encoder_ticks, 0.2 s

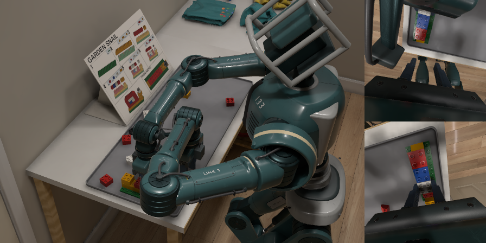R joints 83 -8 -95 70 -96 84 89, 431 121 70, 0 -1 -100, 18 98 -1, 30. L joints 95 40 -97 133 91 -86 82, 305 115 140, 1 1 -100, -19 -98 -2, 46. Torso joints 357. Base. Camera 73 1073 1188, 19 -73 -65, -97 -25 -1
2990,1955,966,2841,961,3006,3061,30,3134,2498,949,3561,3080,1073,2986,46,357,0,0,2048

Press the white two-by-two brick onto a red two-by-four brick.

2980,1953,958,2833,956,2998,3058,20,3134,2500,949,3560,3081,1073,2983,46,357,0,0,2048
